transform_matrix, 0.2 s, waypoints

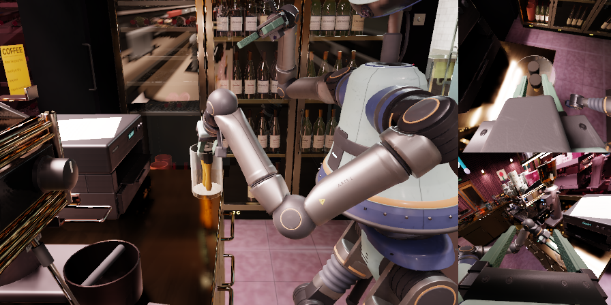R 337 -179 1330, 54 80 -25, 68 -60 -42, 80. L 467 -90 1032, 20 -65 -73, -96 -29 0, 30. Camera 419 807 1361, -1 -94 -35, -100 2 -1
right matrix: 0.490 0.681 0.544 0.337 -0.059 -0.596 0.801 -0.179 0.870 -0.425 -0.252 1.330; gripper: 0.080
left matrix: 0.214 -0.957 0.196 0.467 -0.698 -0.290 -0.654 -0.090 0.683 0.003 -0.730 1.032; gripper: 0.030

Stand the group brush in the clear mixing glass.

left matrix: 0.214 -0.957 0.196 0.466 -0.698 -0.290 -0.655 -0.087 0.683 0.003 -0.730 1.041
